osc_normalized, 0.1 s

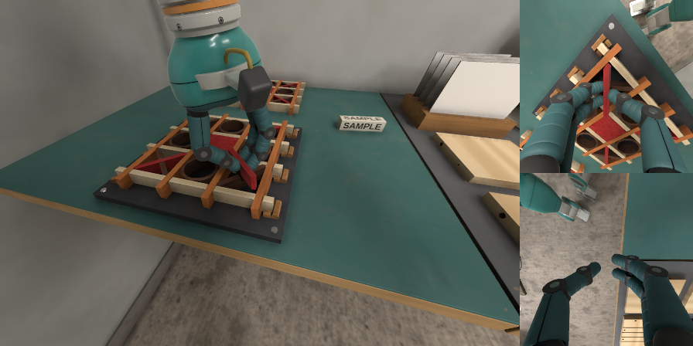R 313 -101 919, 0 1 -100, 86 51 0, 15, tips 0 -17 145, 12 15 147, -12 16 146. L 303 213 883, 12 -4 -99, -93 34 -13, 1, tips 0 10 144, 12 -9 146, -12 -8 147. Base. Head 42 42. Camera 170 56 1041, 55 50 -67, 67 -74 0

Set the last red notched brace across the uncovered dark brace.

[0.000, 0.000, 0.000, 0.000, 0.000, 0.000, 0.76, 0.000, 0.000, 0.000, 0.000, 0.000, 0.000, 0.000, 0.000, 0.000, 0.000, 0.000, 0.000, 0.005, -0.005, 0.001, 1.00, 0.000, 0.000, 0.000, 0.000, 0.000, 0.000, 0.000, 0.000, 0.000, 0.000, 0.000, 0.000, 0.000, 0.000]
